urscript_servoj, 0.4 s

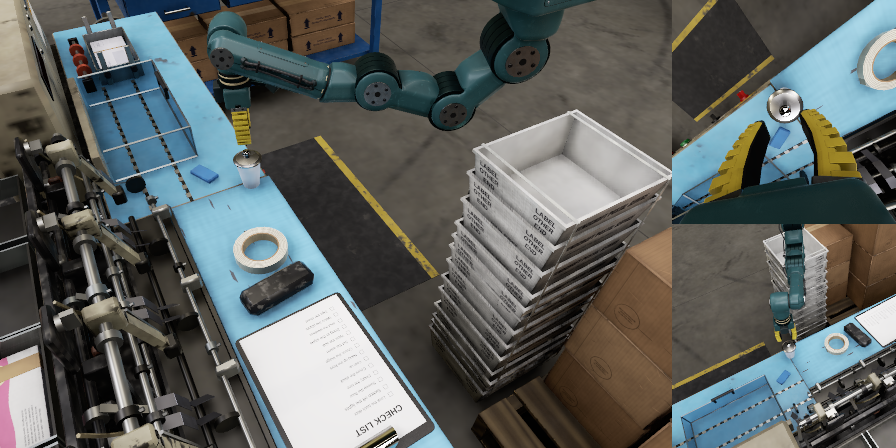R joints 26 42 53 16 0 -111 -6, 462 -289 150, 0 0 -100, 34 94 0, 43. Torso joints 261. Camera 707 624 827, -32 -61 -73, -88 47 0
servoj([0.4476, 0.7372, 0.9184, 0.2858, 0.0008, -1.9407, -0.0998])
rq_move(135)
set_torso([0.261])

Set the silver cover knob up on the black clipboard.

servoj([0.4478, 0.7468, 0.9167, 0.2924, 0.0013, -1.9548, -0.0998])
rq_move(137)
set_torso([0.248])
